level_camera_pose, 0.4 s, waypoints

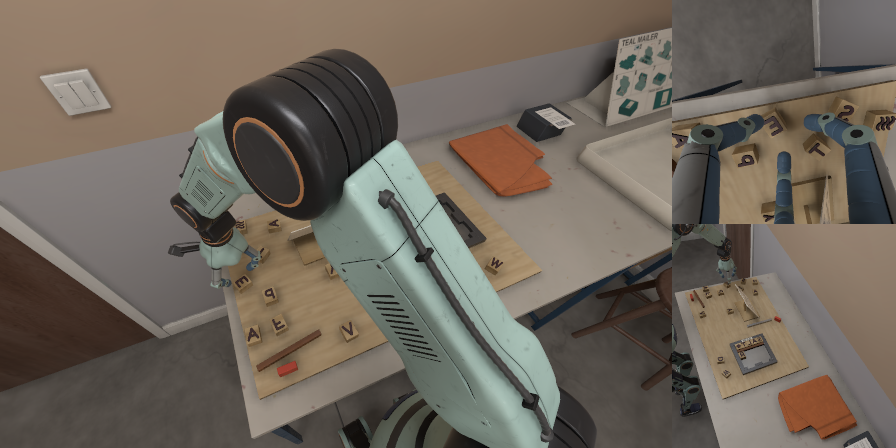R -240 633 360, -6 100 6, 29 -4 96, 53, tips 0 -34 147, 30 17 147, -30 17 147. Base. Camera 711, 0 79 62, 100 0 0
R440658340494600506529496596053t500500500i500500500m500500500 B500500500

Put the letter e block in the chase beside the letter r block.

R440665340
